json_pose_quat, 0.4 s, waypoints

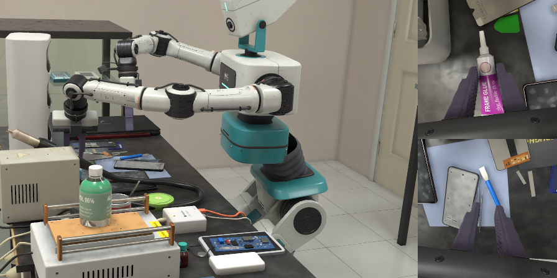R 459 -50 112, -3 21 -98, -14 -97 -21, 24. L 644 93 51, 3 -36 -93, -100 -5 -1, 30. Base. Camera 663 1941 646, -23 -94 -27, -97 22 5
{"right": {"position": [0.459, -0.050, 0.112], "rotation": [0.106, -0.992, 0.069, 0.024], "gripper": 0.024}, "left": {"position": [0.644, 0.093, 0.051], "rotation": [0.120, 0.711, -0.679, 0.137], "gripper": 0.030}, "base": [0.000, 0.000, 0.000]}

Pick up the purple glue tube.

{"right": {"position": [0.492, -0.037, 0.132], "rotation": [0.252, -0.869, 0.415, 0.094]}, "left": {"position": [0.613, 0.090, 0.081], "rotation": [0.086, 0.684, -0.693, 0.211], "gripper": 0.028}, "base": [0.000, 0.000, -0.001]}
